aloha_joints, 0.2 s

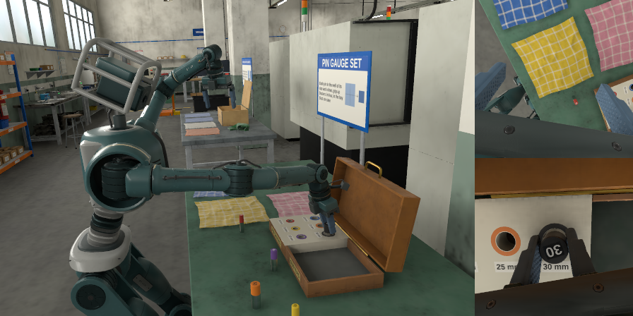R joints 85 5 -99 34 -90 67 -160, 682 -97 68, 26 5 -96, 19 -98 -1, 29. L joints 154 52 -115 95 -63 115 -88, 381 325 454, 12 17 -98, 82 -57 0, 110. Torso joints 367. Base. Camera 225 -1194 634, 14 96 -26, 99 -15 -5
[2.683, 0.905, -2.003, 1.650, -1.103, 2.010, -1.528, 1.00, 1.488, 0.080, -1.720, 0.586, -1.571, 1.162, -2.799, 0.27, 0.367, 0.000, 0.000, 0.000]

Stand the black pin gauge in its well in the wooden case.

[2.683, 0.905, -2.003, 1.651, -1.102, 2.010, -1.528, 1.00, 1.486, 0.076, -1.714, 0.572, -1.564, 1.166, -2.811, 0.41, 0.367, 0.000, 0.000, 0.000]
